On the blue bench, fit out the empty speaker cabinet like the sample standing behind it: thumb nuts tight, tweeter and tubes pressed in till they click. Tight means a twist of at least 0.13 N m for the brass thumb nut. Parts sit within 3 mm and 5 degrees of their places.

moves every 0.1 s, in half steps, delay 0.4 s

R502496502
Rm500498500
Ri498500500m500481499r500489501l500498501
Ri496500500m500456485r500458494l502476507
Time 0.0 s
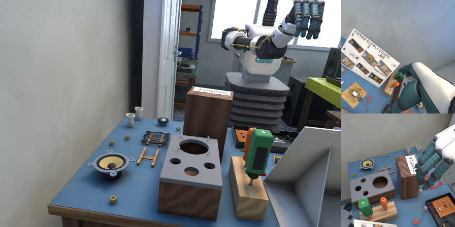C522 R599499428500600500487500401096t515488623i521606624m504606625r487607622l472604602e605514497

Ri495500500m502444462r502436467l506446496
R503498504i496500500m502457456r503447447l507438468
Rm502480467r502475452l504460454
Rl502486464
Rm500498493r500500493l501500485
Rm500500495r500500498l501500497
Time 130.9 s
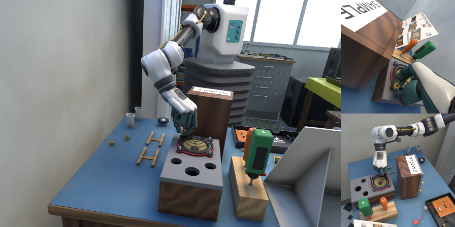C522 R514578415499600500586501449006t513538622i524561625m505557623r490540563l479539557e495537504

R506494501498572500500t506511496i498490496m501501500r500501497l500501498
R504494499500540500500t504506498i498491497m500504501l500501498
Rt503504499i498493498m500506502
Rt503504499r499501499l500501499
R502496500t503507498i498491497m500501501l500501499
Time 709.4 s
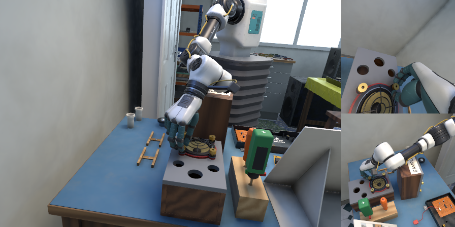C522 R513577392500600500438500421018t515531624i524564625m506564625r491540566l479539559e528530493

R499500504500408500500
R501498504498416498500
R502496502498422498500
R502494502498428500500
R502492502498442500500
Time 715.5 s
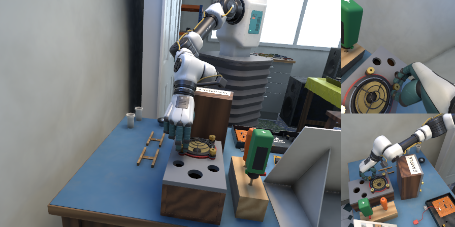C522 R513578392500600501489501401017t516531624i524564625m506564625r491540564l479540559e516525497

R503494504500490500500
hold
hold
hold
R503496504
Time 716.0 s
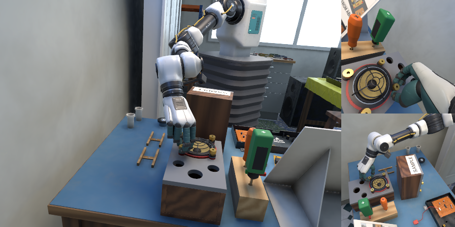C522 R513578392500600500536500407020t515529624i524564625m506564625r490540566l479539560e515519493

Ri500498500m500499500
R503496506t500504500i500495500m500495500
Ri500495500
R503494506500502500500i500496500m500495500
Rt500503501i500499500m500496500
Rt500503501m500499500
R501496506498502502500t500502499i500497499m500498499
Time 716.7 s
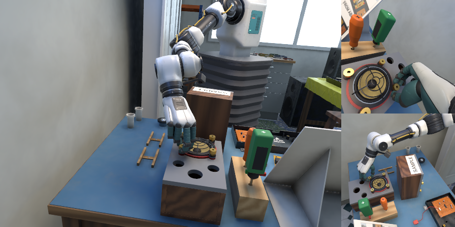C522 R513578392500600500537500407018t515530624i524562626m506563625r490540566l479539560e516519492

R501496506500518502500t501509497i499493498m500495497r500501498l500501498
R503496506500542500500t501514495i498491497m500491496r500500497l501500497
R503496506500560500500t501511496i498492497m500492496l501501497
R503496506498568500500t502513495m500492496r500500497l501501497
R503496504498558500500t504513495m499491496r500500497
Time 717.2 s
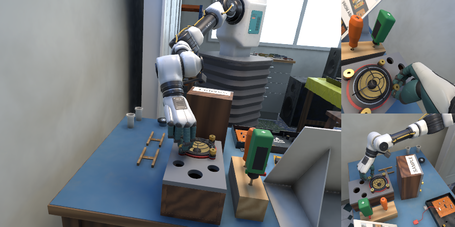C522 R513578392500600500536500407012t515533625i524559626m506560626r490540566l479539560e516519493

R501494504500534500500t506515494i499492497m499489495l500500498
R501494504500512500500t507517494m499487494r500500497l500500498
Rt508518494i498492497l500500498
Rm499486494r500501497l500501498
R499494504500506500500t508522492i497491497m499484493l500501498
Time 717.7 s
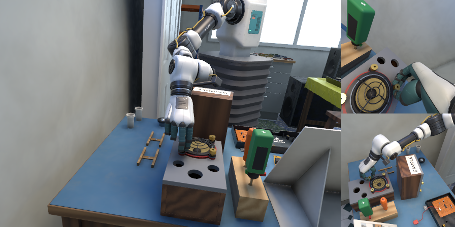C522 R514578392500600500494500400009t512535623i524557625m507561626r490540562l479540555e515524498

R499494504500530500500t506524490i498489496m499483492r500501498
R499494504500552500500t503523490i498489496r500501499l500501498
R501496504500546500500t501518493i499493497m498485493r500501499
Rt501517493i498495498m497486494r500501499
Rt502516494i499497499m497486494r500501499
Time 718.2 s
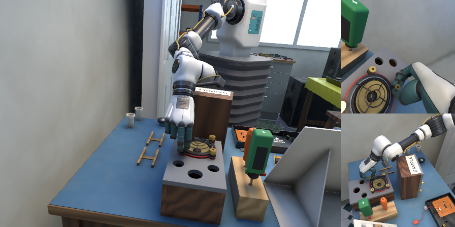C522 R514578392500600500489500401007t516536623i523555625m507561626r490541558l478541552e515525498

Rt501511496i499496499m498488495r499501499
Rt501508498i499497500m499490496
Rt500504499i499499500m500494498
Rt500501500i500500499m500499500r501500500
Rt500498499i500503499m501503500
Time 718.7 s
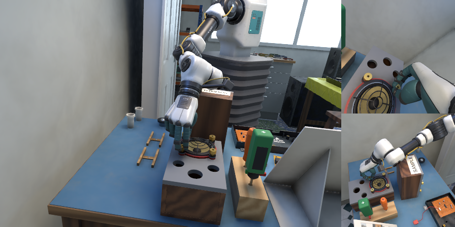C522 R514578392500600500464500407002t517539623i523551624m507560626r490542556l478542551e520528497

Rt500496500i500505500m500505500
Rt499495500i500509501m500504499r500499503l500499502
Rt499494501i500509501r499499505l500499504
Rt499495501i500508501m500500499r499499505l500499505
R499498504r499499506l501499505
R503498504500500500500r500499505l501499504
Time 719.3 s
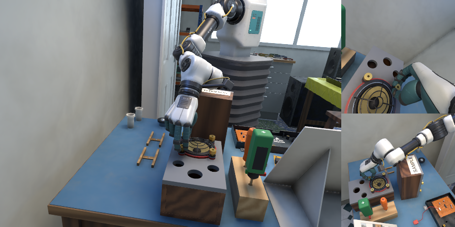C522 R514578392500600500464500407009t517536623i524554624m506564626r491543556l478542551e520528497

Rt499497501r500499504l501499504
hold
Rr500500501
hold
R503500504500494500500l501500500
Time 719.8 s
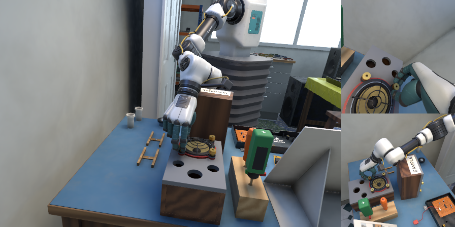C522 R513578392500600500463500407017t516532624i524563625m506565625r490540564l478540557e520528497

R503502504500468500500
R501502504500438500500
R499502504500420500500
R500500502500420500500
R502496502500426498500
R502492502500436498500
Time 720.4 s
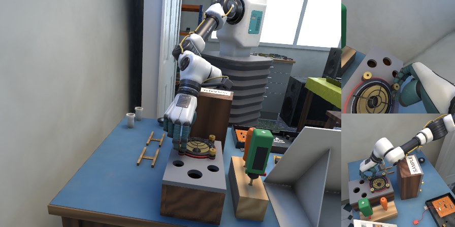C522 R514577392500600500469500405019t515530624i524564625m506565625r490540566l478539559e519527497

R502492502498458500500
hold
hold
R501496506
hold
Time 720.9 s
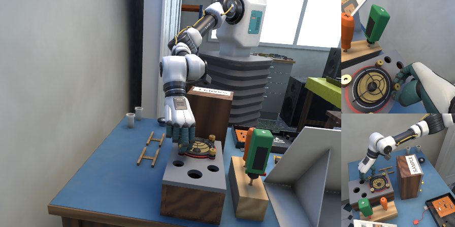C522 R513578392500600501529501404020t515530624i524564625m506565625r490540566l479539559e515520494

Rt500501500m500499500
Rt500505500i500497500m500495500
R501496504
R501496504500502500500t500505500i500496500m500495500
Rt500501500i500496501m500500499
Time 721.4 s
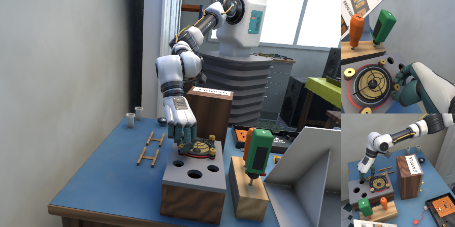C522 R513578392500600500537500407020t515530624i524564625m506565625r490540566l479539559e516519493

Rt500502499i500501500m500498499
R501496504500502500500t501510497i499498499m500495498r500500499l500500499
R501496504500518500500t501517494i499495497m499491497r500500497l500500497
R503494504500542500500t501512496i499496498m499494497l501500497
R503494506500560500500t501514495i499495498m500493497r500500497
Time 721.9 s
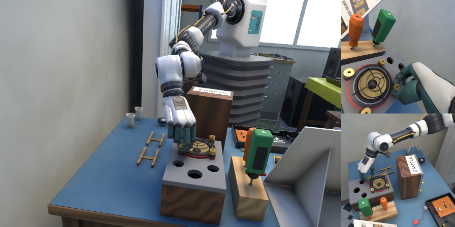C522 R513578392500600500536500407012t515533625i524560625m506561626r490540566l479539559e516519493

R505494503498568500500r500500497l501501498
R502494502498556500500t503512496l500500498
R502494502498534500500t504513496m499492497r500500497l500500498
Rt506516495i499494498m499490496r500500497l500500498
Rt507518493i499493498m499489495l500501498
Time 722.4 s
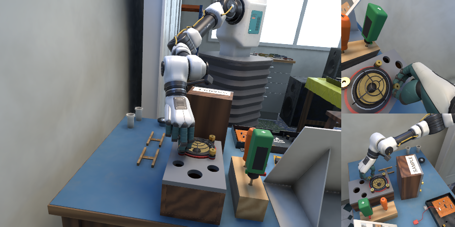C522 R513578392500600501515501401009t514536624i523560624m506560625r490540563l479539557e514522496

Rt508519493r500501497l500501498
R501494504500506500500t509523491i498492497m499487494l500501498
R501494504500530500500t509528488i497490496m499484493
R502494502500552500500t510528487i497489495m499483492r500501499l500501499
R502494502500546500500
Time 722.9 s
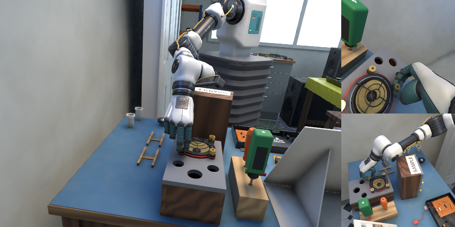C522 R513578392500600500489500401008t511536624i524558624m506561625r490540559l479540553e515525498

Rt512527488i498489496r499502499
Rt514526489i498490497m498483492
Rt514525490i498491497m498484493
Rt514523491i498492497m498485493
Rt507512496i499496498m500492497
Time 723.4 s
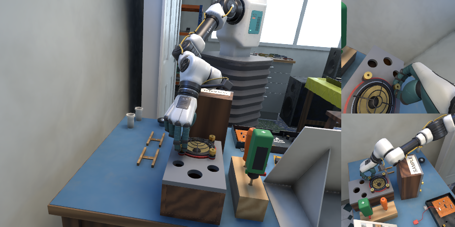C522 R514578392500600500465500407007t509537623i523558624m507561626r490542557l478542551e519528497

Rt499500500i500499500m501500500
R499496504500500500500t499498500i500502500m501502500
Rt499496500i500504500m500504500
Ri500504500
R501496504500498500500
R503496504500482500500m500500499
R502496502500452500500t501498500r500499501l500499501
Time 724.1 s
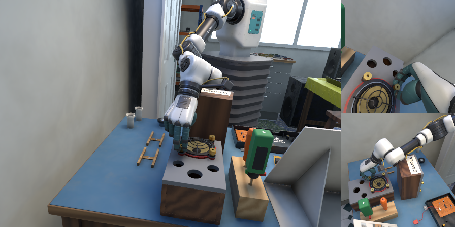C522 R514578392500600500464500407011t509535624i525559625m507563626r490543556l478542551e520528497

R500496502500428500500t504498500i499500500r500499502l500500503
R498494502500422500500t505498500i499501500m500499500r500498506l500499504
R499494504500426500500r500499504
R498494502500430500500t503499501l501498505
R502494502498448500500r500498503
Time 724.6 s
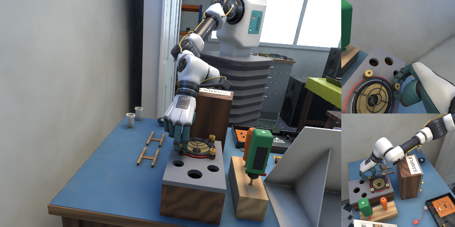C522 R514578392500600500477500403017t509532624i525562625m507565625r490542556l478542551e517527497

R505494503498472500500
Ri500501501r500499503
Rl500500501
hold
Rr500501501
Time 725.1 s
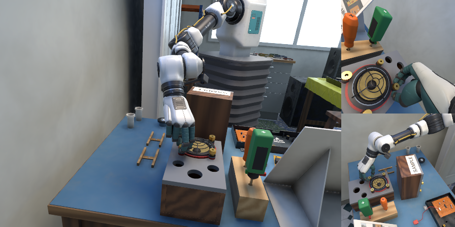C522 R513578392500600500533500406019t515529624i524563625m507564625r490540562l478539557e515519493

Rr500501501
R501498504r500501501
hold
Rr500500501
hold
hold
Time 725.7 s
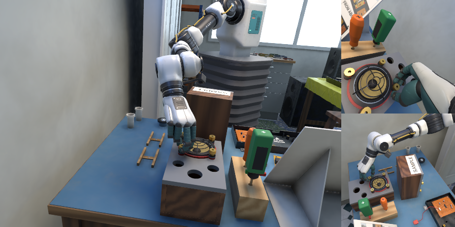C522 R513578392500600500537500407020t515529625i524564626m507564625r490540565l478539559e515519493

R503496506t500506500i500494500m500495500
R505496505
R505496503500502500500t500506500i500494500m500495500
R503496504t500503499i500498499m499499499l501500500
Rt501511496i499496498m499496498r500501498l501500498
R501496506500506500500t502516494i499494497m499494497r500500497
R501494506500526500500t501513495l501500497
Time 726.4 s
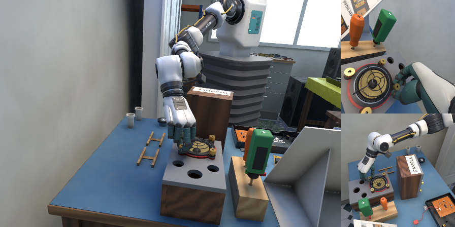C522 R513578392500600500537500407012t515533625i524560626m507562626r490540566l478539559e515519493

R503494504500550500500m500493497r500500497
R505494503500566500500t501513496i498492498m500492497r500500497l501500498
R505494503498568500500t502513496l500500498
R503494504498548500500t504513496m500492497r500500497l500500498
hold
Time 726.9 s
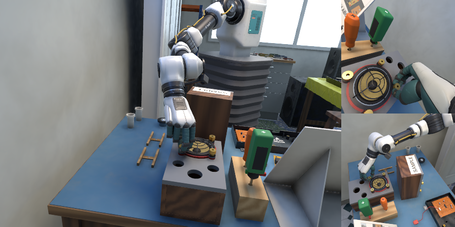C522 R513578392500600500527500404009t515536624i524559625m506561625r490540563l479539557e515520494

R500494502500506500500t507514495m499490495r500501497l500501498
Rt508517494i499493497m499489495r500501497l500501498
Rt508519493m499488495
R501494504500516500500t509521492i498492497r500501498l500501498
R501494504500546500500t509522491i498491496m500487494
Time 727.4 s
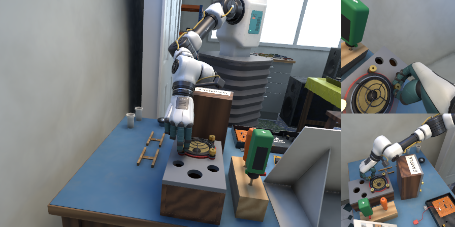C522 R514578392500600500490500401008t511536624i523557625m507562625r490540560l479539554e515525498

R503494504500560500500r500501499l500501499
R501494504500544500500t510521492r499502499
Ri497492497
Rt512520492m498485493
Rt513520493i497494498
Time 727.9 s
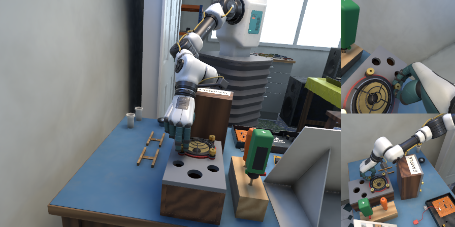C522 R514578392501600500472500404007t510537623i524556625m507562625r490541556l478541551e517526498

R499494504500500502500t511516495i498495498m498488495
Rt500504499i500499500m500497499
R501494504500498500500t491495500i501503500m501504501
Rt491493500i501505500m501507501
R501496504500498500500t493492500i501506500m501507501
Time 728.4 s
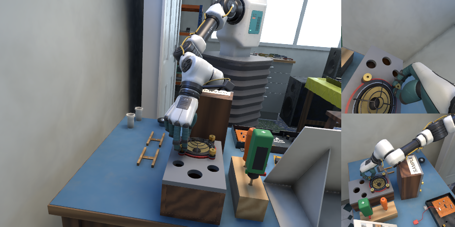C522 R514578392500600500460500408001t517540623i523553624m507560624r489543556l478542551e521529497

Rt499494500i500506501m500501500r500499502l501499502
R500498502500494500500
R499498504500468500500t502498501i500502501r500498504l501499503
R499498504500438500500t503498501i500502500m499499500r500499505l501499504
R499498504500420500500t503499501r500499506l501499505
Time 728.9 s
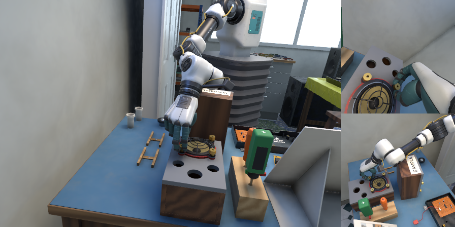C522 R514578392500600500461500408014t510533623i524559624m507566625r489543556l478542551e520529497

R500494502500422500500
R500494502500428500500
R502494502500434500500t501500500l500500501
R502494502498452498500i500500501r500500501l500500501
Rr500500502
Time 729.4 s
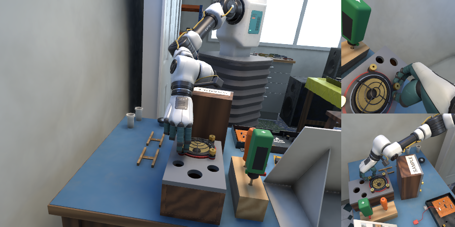C522 R513579392500600501499501400019t513530624i524563625m506565625r490541563l479539557e515525497

hold
Rl501500501
hold
Rt501504501i500494500m500495500
hold
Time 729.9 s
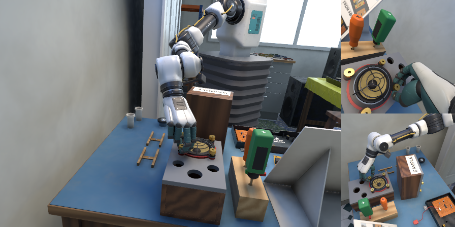C522 R513578392500600500537500407019t514530624i524564626m506564625r490541565l478539559e516519493

Rm500495500
R501496506500502500500t501503499i499497499m500498499
R501496506t501512495i498494497m500495497r500500498l500500498
Rt502518492i498491496m499492495r500500497
R501496504500514500500t502518493i498490496m499490495l501500497
R503494504500536500500t501512496i499493498m499493497r500500497
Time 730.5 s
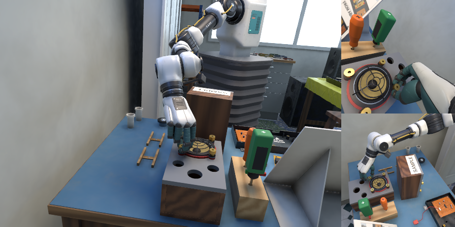C522 R513578392500600500537500407012t515533625i524559626m506561626r490541566l479539560e516519493

R503494506500558502500r500500497l501500498
R503494506500568502500t501512496m500494498l500500498
R503494504498562500500t502512496i498493497r500500497l500500498
R503494504498538500500t504513496i498492497m500492497l500500498
Rt505514495m500491496r500501497l500501498
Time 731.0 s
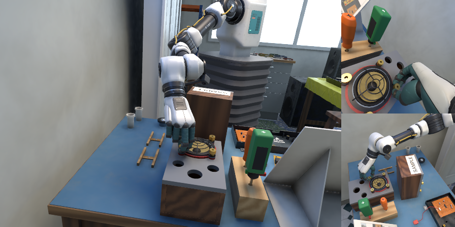C522 R513578392500600500522500403009t514535623i524558625m506560624r490541563l479539556e514520494

Rt507517494i498492497m500489495l500501498
Rt507518493r500501497l500501498
R501494504500502500500t508520492i497491496m499488494
R501494504500526500500t509526489i497488495m499485493r500501498l500501499
R501494504500556500500t509527488i497487494m499484492l500501499
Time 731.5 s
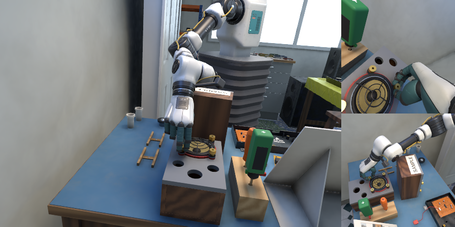C522 R514578392500600500489500401007t511536623i524556625m506561625r490541558l479540553e515525498

R501494504500556500500t510528487i497486494m499483492r499501499
R501494504500532500500t511526488i497487495r499501499
Rt513524490i497490496m499483492
Rt514523491i497491497m500484493r500501500
Rt514521492i497492497m500485493
Rt509513496i499495498m500491496
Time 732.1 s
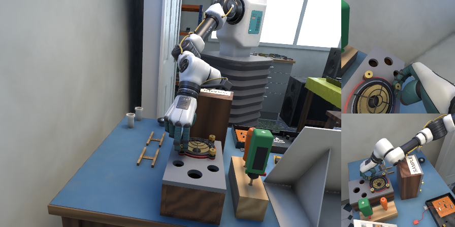C522 R514578392500600500464500407006t509537623i524555624m506561625r490542556l478542551e520528497

Rt501502499i500499499m500498499
Rt500499500i500501500m500501500
Rt500496500i500503500m499503500
R499494504500498500500i500504500m499503500
hold
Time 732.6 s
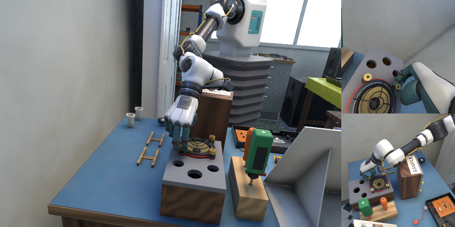C522 R514578392500600500461500408006t509537623i524555625m505562625r490543556l478542551e521529497

R497496505500486500500
R499498504500456500500m500498500
R499496504500428500500
R499496504500416500500i499499499
R499496504500422500500
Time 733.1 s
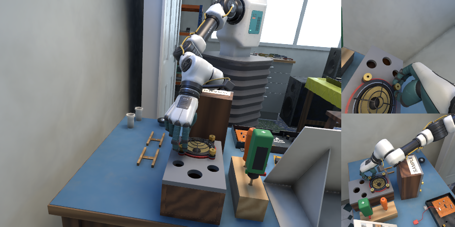C522 R514578392500600500461500408014t508533623i525559625m505566626r490543556l478542551e520529497

R500496502500428500500i499498499
R503494504498438500500
R503494504498462498500i500497499
R503494504i500497499
R503494504500498500500
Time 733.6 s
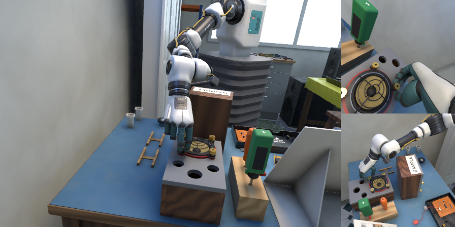C522 R513578392500600501510501400015t509533623i524561625m505564626r490543556l478542551e514522497

R503494506
Ri500498500
hold
Rt506500502i499503501m501496500r500497507l501498506
R501496504t506502502i499504501m501495500r500497510l501497509
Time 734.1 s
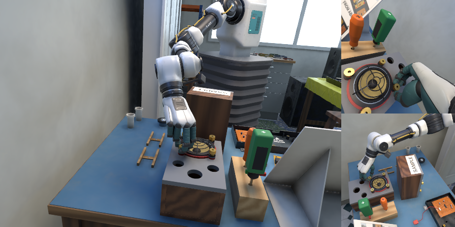C522 R513578392500600500537500407014t509533623i524560624m505564626r490543556l478542551e516519493

Rt506503501m501495500
R503496504500502500500t503502499i500499500m501499499
Rt502508497i499495499m500496497r500501499l500501499
R503496504500502500500t501512496i499493499m500494497r500500497l501500497
R503496504500504500500t501509497i499496499m500495498
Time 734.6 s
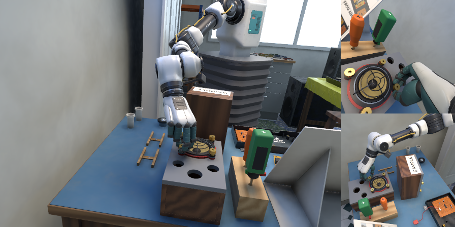C522 R513578392500600500537500407014t513533624i524561625m506562626r490540562l479539556e515519493

R503494504500522500500t500510497i500496499m500495498r500500497l501501497
R503494504500546500500t501512496i499495498m500494497r500500497l501500497
R503494504500562500500t501513496m499493497
R503496504498568500500t502514496i499494498m499492497r500500497l500500498
R503494504498554500500l500500498
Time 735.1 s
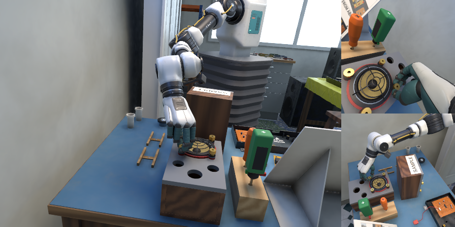C522 R513578392500600500535500406011t515535624i523560625m506560625r490540563l479539557e516519493

Rr500501497
Rt505513496l500501498
Rt506515495i499494498m500490496r500501498
Rt507518493i498493497m500489495
R501494504500510500500t508524490i498490496m500487493r500501499l500501499
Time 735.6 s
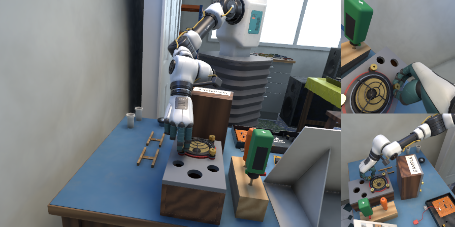C522 R513578392500600500493500400008t511536623i524558624m506560625r490540559l479539554e515524498

R503496504500540500500t508525489i497489496m499486493
R503494504500560500500t508526489m499485493r499501499
R502494502500548500500t509526488i497488495m499484492r499501499l500501500
Rt512525489
Rt514524490i498491496m499484492
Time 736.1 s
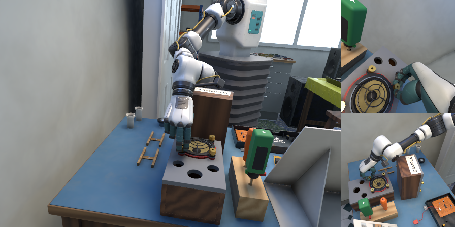C522 R513578392500600500485500401007t511537623i524558624m507560625r490542557l478541551e515525498

Rt514522491i498493497m499485493r500501500
Rt513520493i498494498m499486494
Rt506509498i499497499m500494498
Rt499500500i500500499m499500500r500499500
Rt499498500i500502500m500502500
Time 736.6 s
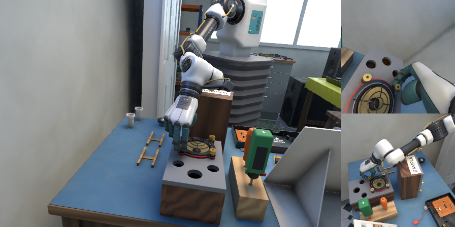C522 R514578392501600500461500408006t508537623i524555624m506561625r490542556l478542551e521529496

R499496506500500502500t500496500i500504500m500504500
R499496506500498502500
R499496504500496500500
R501496504500474498500m500499500
R501496504500444500500
R501496504500422500500
